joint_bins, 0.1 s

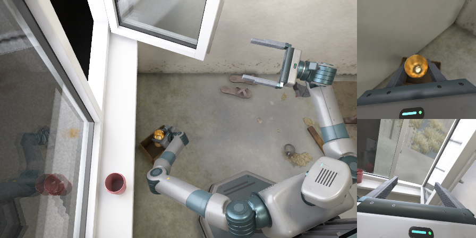R joints 84 19 -29 125 -121 79 23, 561 27 1175, 60 80 -7, 79 -57 24, 128. L joints 48 34 -91 78 -165 65 108, 673 338 304, 50 35 -79, 58 -82 0, 64. Torso joints 427. Camera 147 537 2049, 31 -19 -93, -38 -92 7

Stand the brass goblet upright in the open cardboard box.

128 128 128 128 128 128 128 255 128 120 118 110 129 116 135 108 128
